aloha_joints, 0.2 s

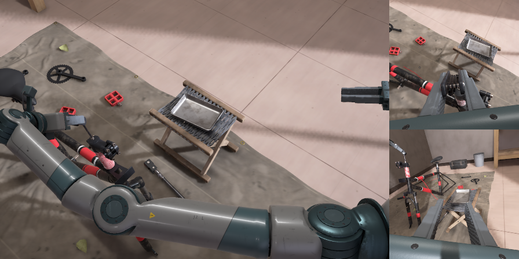R joints 25 23 -13 101 -94 66 -28, 649 -87 586, 33 91 -26, 85 -41 -33, 45. L joints 64 78 -44 38 112 -86 -48, 553 813 685, 59 -36 -73, -20 -93 30, 28. Torso joints 343. Camera -166 537 1596, 58 -7 -81, -11 -99 1
[1.124, 1.357, -0.772, 0.656, 1.955, -1.498, -0.831, 0.22, 0.438, 0.405, -0.227, 1.760, -1.643, 1.157, -0.493, 0.35, 0.343]

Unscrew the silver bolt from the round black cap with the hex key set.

[0.994, 1.480, -0.803, 0.951, 1.960, -1.280, -0.522, 0.00, 0.438, 0.405, -0.227, 1.760, -1.643, 1.157, -0.493, 0.35, 0.343]
